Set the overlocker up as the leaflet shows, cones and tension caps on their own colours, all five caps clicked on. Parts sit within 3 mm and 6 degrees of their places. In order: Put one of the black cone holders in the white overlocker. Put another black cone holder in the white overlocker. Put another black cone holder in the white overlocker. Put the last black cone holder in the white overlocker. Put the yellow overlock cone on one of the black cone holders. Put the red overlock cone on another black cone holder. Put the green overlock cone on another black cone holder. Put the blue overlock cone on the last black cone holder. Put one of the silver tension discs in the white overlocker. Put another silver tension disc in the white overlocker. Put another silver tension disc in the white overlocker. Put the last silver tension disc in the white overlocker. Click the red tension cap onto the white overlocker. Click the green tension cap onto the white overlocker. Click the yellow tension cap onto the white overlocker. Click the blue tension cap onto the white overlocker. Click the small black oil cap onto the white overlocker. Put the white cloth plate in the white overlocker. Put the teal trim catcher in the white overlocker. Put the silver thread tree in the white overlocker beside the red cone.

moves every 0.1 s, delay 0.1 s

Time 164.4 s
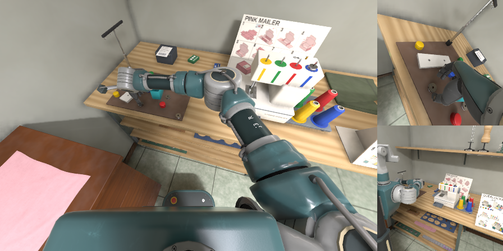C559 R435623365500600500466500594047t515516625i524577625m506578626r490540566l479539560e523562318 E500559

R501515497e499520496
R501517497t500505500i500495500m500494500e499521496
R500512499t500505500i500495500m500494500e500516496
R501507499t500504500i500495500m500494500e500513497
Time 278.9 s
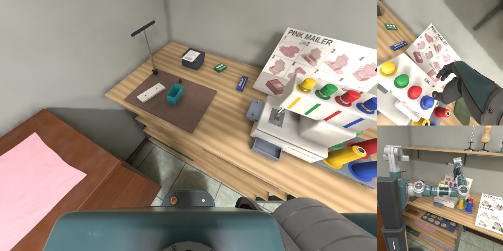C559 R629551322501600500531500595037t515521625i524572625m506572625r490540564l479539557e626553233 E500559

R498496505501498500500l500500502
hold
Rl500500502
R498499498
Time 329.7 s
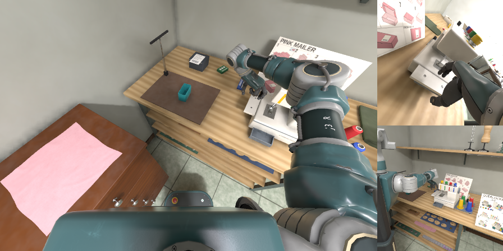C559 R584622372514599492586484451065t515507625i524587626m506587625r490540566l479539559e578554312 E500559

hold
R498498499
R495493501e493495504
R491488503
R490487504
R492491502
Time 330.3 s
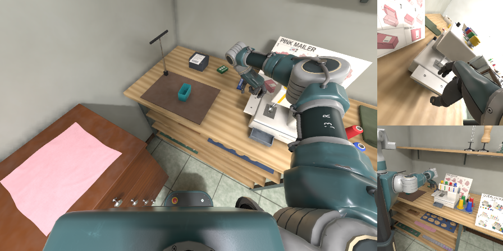C559 R582619374514599493586484452065t515507625i524587626m506587625r490540566l479539559e576552313 E500559

R496494501
hold
hold
hold
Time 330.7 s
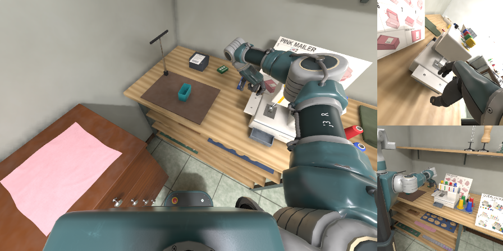C559 R580617375514599492586484452065t515507625i524587626m506587625r490540566l479539559e574551314 E500559

R493492503500497500500
R487484509500494500500
R483481514500489500500
R484484516500484500500
R486487517500481500500
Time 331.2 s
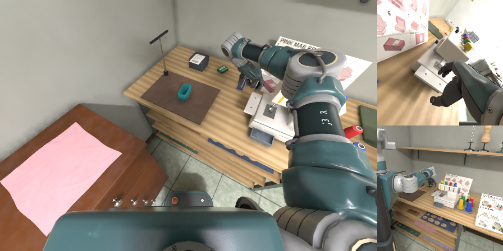C559 R576612378514599493590484459065t515507625i524587626m506587625r490540566l479539559e571549315 E500559

R488488517501480500500
R487489516501480500500
R487489516501481501500
R485490516500481501500e496491500
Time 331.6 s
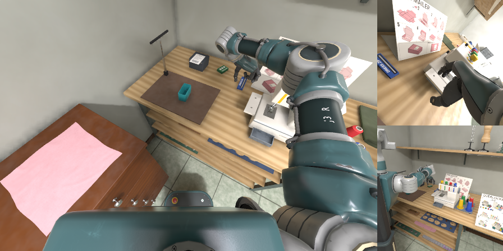C559 R571607386515599498598485486065t515507625i524587626m506587625r490540566l479539559e570545315 E500559

R484491515500481500500
R481492514500481500500
R479494512500481501500
R473496509500481502500
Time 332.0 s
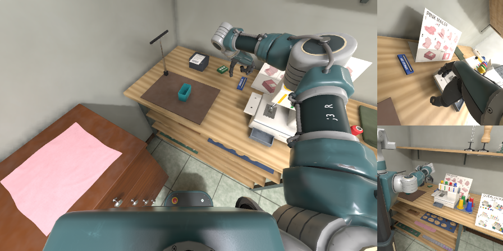C559 R565604393514599501598485513065t515507625i524587626m506587625r490540566l479539559e569542315 E500559

R468498502501481502500
R468501485500481502500e514492493
R475503467500481502500e528489487
R492503454499481502500e543490478
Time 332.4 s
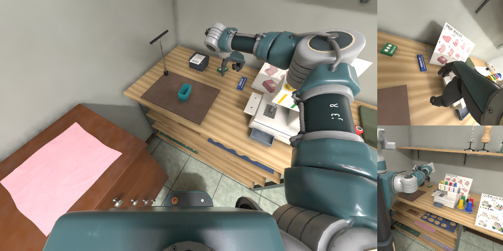C559 R553603394511599505591488540065t515507625i524587626m506587625r490540566l479539559e571539314 E500559

R508502450499481502500e551491470
R522505459499481502500
R530508472499481502500
R536512489498482501500
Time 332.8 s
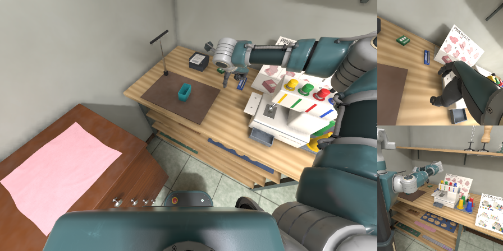C559 R554605376507600507577491563065t515507625i524587626m506587625r490540566l479539559e591535303 E500559

R538513501499482500500
R537513508499483500500e524508476
R534512510499485500500e519506479
R529509509500487500500e514507484
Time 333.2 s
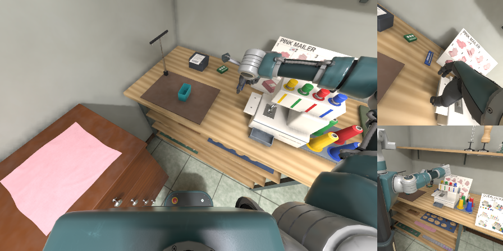C559 R569610375504600506558493581065t515507625i524587626m506587625r490540566l479539559e605539291 E500559

R523508507500489500500e511507487
R517506505500492500500e506505493
R512504504501495500500
R506501502501497500500
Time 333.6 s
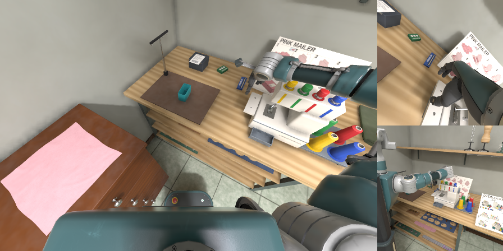C559 R580614379503600505544494590065t515507625i524587626m506587625r490540566l479539559e609541286 E500559

R502499500
hold
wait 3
R498500499
hold
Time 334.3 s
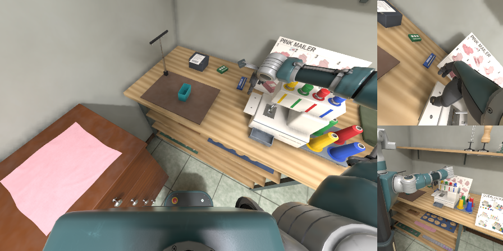C559 R582615379503600506541493591065t515507625i524587626m506587625r490540566l479539559e610541285 E500559

R498499499
hold
hold
B500499504
B501497516
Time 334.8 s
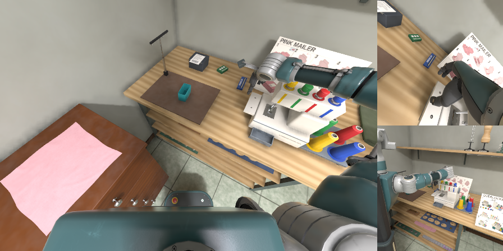C559 R581615379503600506541493591065t515507625i524587626m506587625r490540566l479539559e610541285 E500559

B501493534
B501490551
B501488562
B501488568
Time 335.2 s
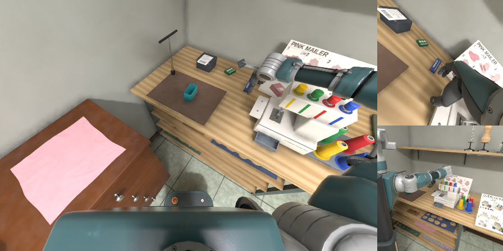C559 R581615380503600506541493591065t515507625i524587626m506587625r490540566l479539559e610541285 E500559

B501487570
B501488566
B501489557
B501492543
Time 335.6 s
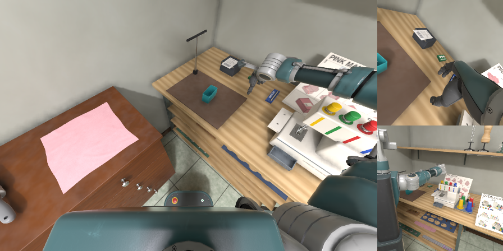C559 R581615380503600506541493591065t515507625i524587626m506587625r490540566l479539559e610541285 E500559

B500495527
B499499512
B496505514
B492512529
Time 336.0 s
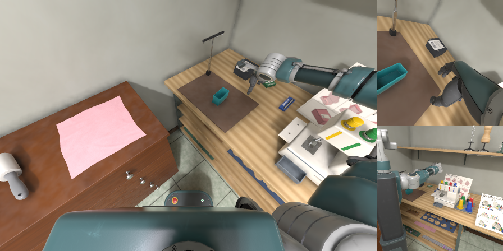C559 R581615379503600506541493591065t515507625i524587626m506587625r490540566l479539559e609541285 E500559

R497499499500500500500 B489516545
B489516545
B492511532
hold
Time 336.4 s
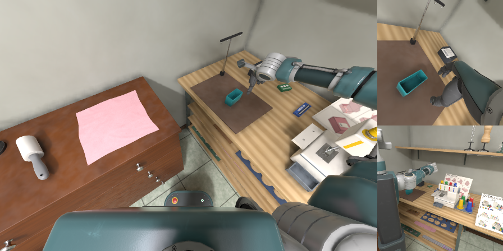C559 R581614379503600506541493591065t515507625i524587626m506587625r490540566l479539559e607541286 E500559

hold
hold
hold
hold
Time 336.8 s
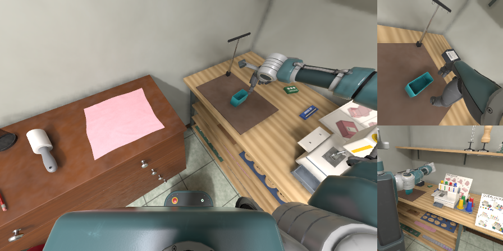C559 R582615379502600506542494591065t515507625i524587626m506587625r490540566l479539559e610542285 E500559

hold
hold
hold
hold
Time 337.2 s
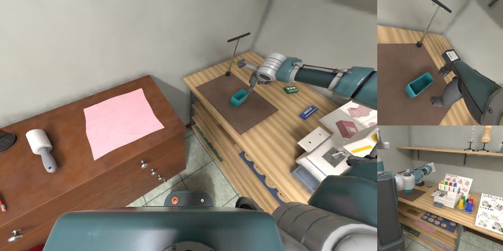C559 R581615379503600506542493591065t515507625i524587626m506587625r490540566l479539559e610541285 E500559

R499502500500492500500t500504500i500496500m500496500
R499504501499484500500t500509500i500491500m500490500
R500506501499481500500t500511500i500489500m500488500
R500506501499481500500t500511500i500488500m500488500
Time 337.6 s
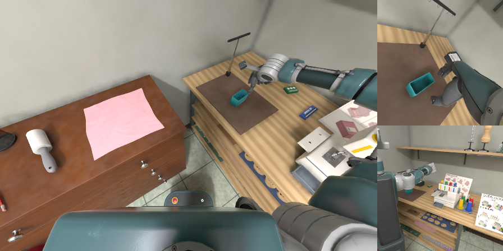C559 R581615380502600506535494594061t515509625i524584626m506584625r490540566l479539559e611542284 E500559

R500506501499481500500t500510500i500488500m500488500
R500506501499481500500t500510500i500494500m500495500
R500506501499480500500t500503500i500495500m500495500
R500505501499480500500t500504500e499502502
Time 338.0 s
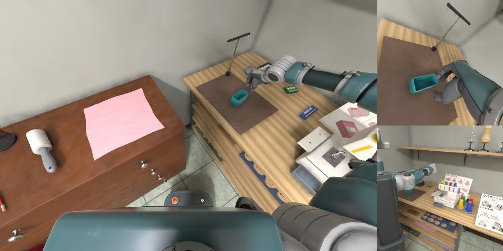C559 R582618381501600504508496600033t515522625i524569626m506569625r490540566l479539559e612543282 E500559

R500505501499481500500t500502499i500497499e498504504
R499506501499481500500t501509498i499495499m500495499r500501498l500500498e498509504
R499506501499480500500t500502500i500499500m500499500r500500501l500500501e498513504
R499505501500480499500i500501500m500501500r500500501l500500501
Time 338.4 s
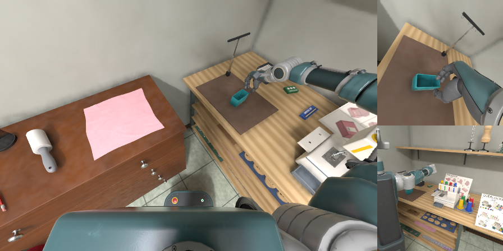C559 R582621382499600502477498597022t515528624i524565625m506565625r490540565l479539559e611545283 E500559

R499506500500480499500l500500501
R499507500499480499500i500501500
R500508501499481499500t500499500
R499510501499483499500
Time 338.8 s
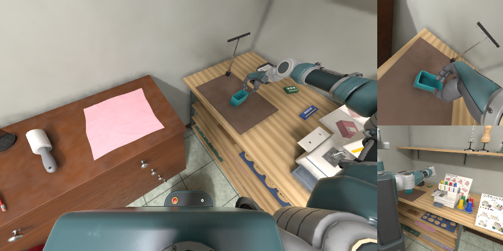C559 R582624383500600501450499587023t515528624i524566625m506566625r490540566l479539560e610551285 E500559

R499511500500489500500
R499510499500495500500
R499506498
hold
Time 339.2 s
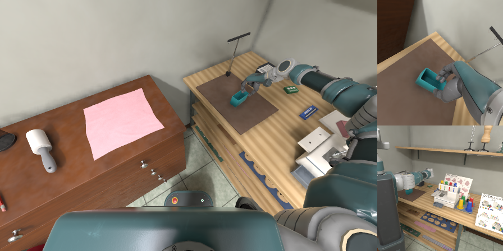C559 R582629383500600500437500577024t515527624i524566625m506566625r490540566l479539560e608556288 E500559

hold
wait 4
R500499499
hold
hold
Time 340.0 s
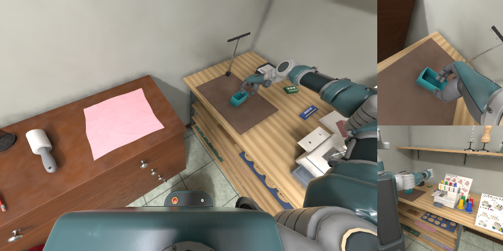C559 R583629383500600500436500577024t515527624i524566625m506566625r490540566l479539560e607557288 E500559

hold
R498506499t500505500i500496500m500495500
R497514500
R497519500t500505500i500496500m500495500
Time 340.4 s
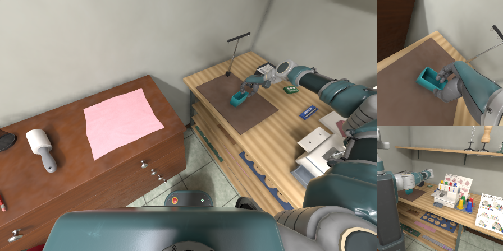C559 R583630383500600500436500577022t515528624i524565625m506565625r490540566l479539560e607557288 E500559

R498519499t500505500i500496500m500495500e494509506
R499515499t500504500i500496500m500495500
R499509498t500504500i500495500m500495500
R499504498t500505500i500495500m500495500
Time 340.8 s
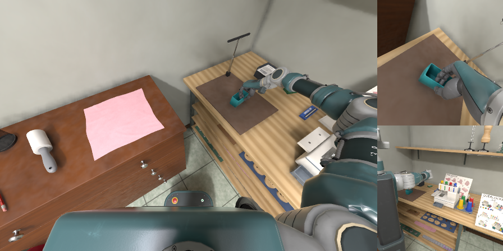C559 R582639383500600500436500577008t515535624i524559625m506557625r490540566l479539560e605561290 E500559

Rt500505500i500495500m500495500
Rt500505500i500495500m500495500
Rt500501499i500498500m500499499
Rt500509496i499497498m499496497r500500499l500500499
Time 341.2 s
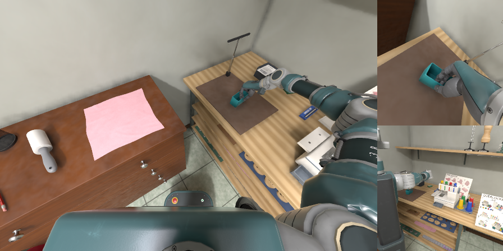C559 R582640383500600500436500577000t515538625i524554626m507553626r490540566l479539560e605562290 E500559

Rt501517493i498494497m499492495r500500497l501500497
Rt502522491i498491496m499490495
Rr500500497l501501497
Rr500500497l501500497
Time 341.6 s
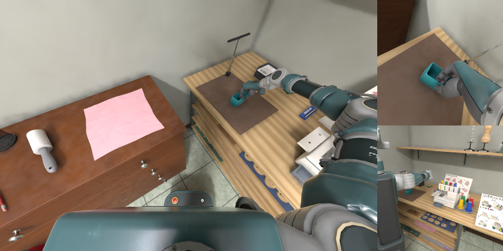C559 R582640383500600500436500577000t515540624i524553625m506553625r490540563l479539557e605562290 E500559

hold
R499497499r500500497l500500498
R498488498500501500500
R498477497501503500500m499490495r499500497l500500498
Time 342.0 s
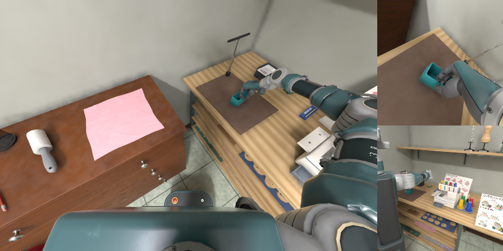C559 R582640383500600500436500577000t515540624i524553625m506553625r491540560l479539554e605561290 E500559

R496467492502509500500
R492463485502514500500t502519492r500501498l500501498
R488462478503517500500
R486463473504518501500e517469471
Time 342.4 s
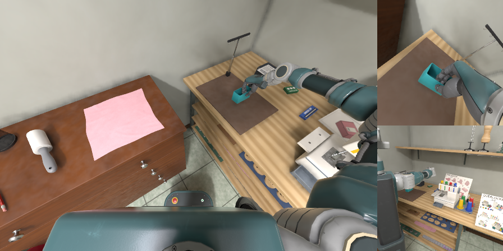C559 R580626379500600502448498586000t515541624i524553625m506553625r490540557l479540552e611553284 E500559

R484466468505518501500r499501499l500501499
R482468463505518500500
R481471460505518500500
R482473461504517500500r500502499l500501500
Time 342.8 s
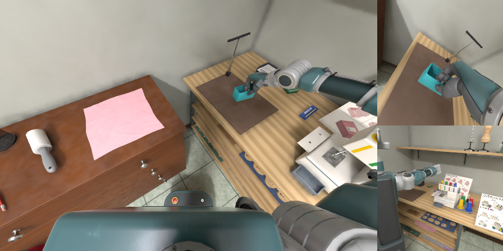C559 R574612366501600510472491595000t515541624i524553625m506553625r490541556l478541551e618543271 E500559

R483477465504515500500
R485480469503514500500
R487485474502511499500
R489488479501509499500
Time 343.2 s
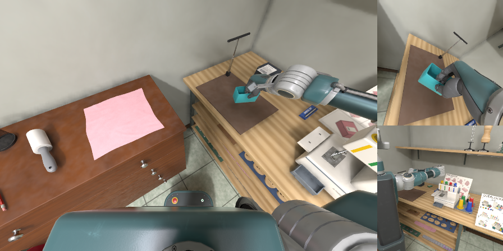C559 R568603353504599515493486599000t515541624i524553625m506553625r490543556l478542551e622544260 E500559

R491490484501506500500
R493493488500505500500
R496496493
hold
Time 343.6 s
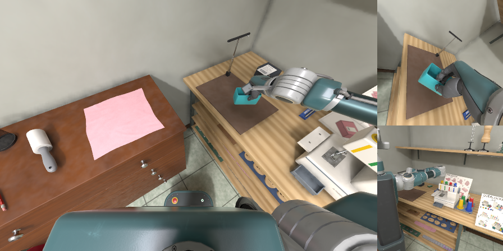C559 R565600347506599515501485599000t515541624i524553625m506553625r490543556l478542551e623545259 E500559

hold
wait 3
R498500499
hold
hold
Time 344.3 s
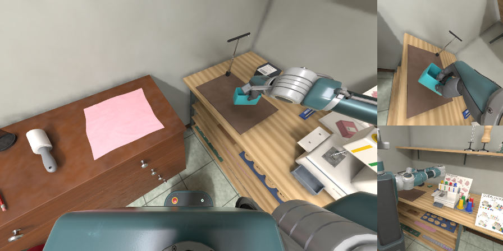C559 R565599347506599515501485599000t515541624i524553625m506553625r490543556l478542551e623544259 E500559

hold
B501499496
B502497484
Rt503519492i497490495 B505493465
B507490448
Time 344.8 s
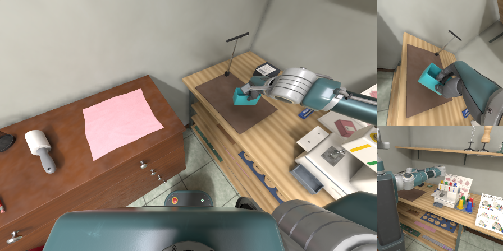C559 R565600347506599515501485599000t515541624i524553625m506553625r490543556l478542551e623544259 E500559

B508488439
B508488439
B508490446
B506493459
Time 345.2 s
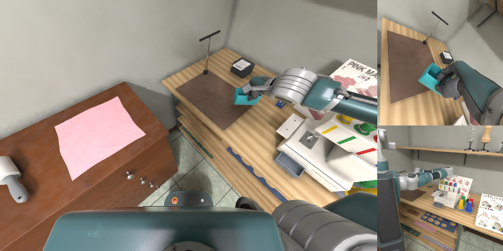C559 R565600346506599515501485599000t515541624i523554625m506553625r490543556l478542551e624544256 E500559

B503496478
B500500488
B499506482
B498513463
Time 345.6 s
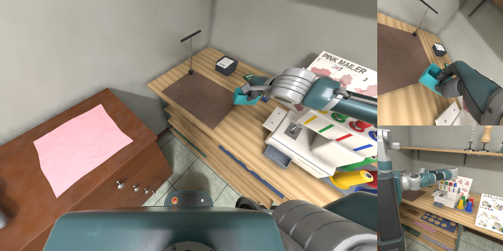C559 R564600346506599515501485599000t515541624i523554625m506553625r490543556l478542551e622544259 E500559

B498517446
B498519437
B499518438
B499516448
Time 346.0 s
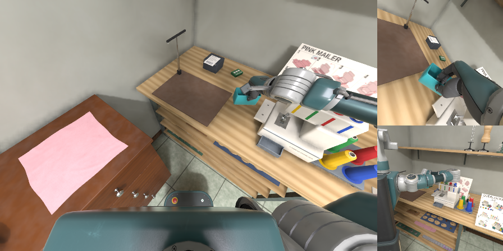C559 R565599346506599515501485599000t515541624i523554625m506553625r490543556l478542551e623544259 E500559

B499511464
B500505484
Rt502518492i498490496m499489494
hold
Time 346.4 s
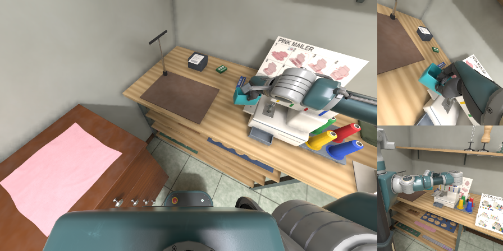C559 R565600347506599515501485599000t515541624i523554625m506553625r490543556l478542551e623544259 E500559

hold
hold
hold
hold
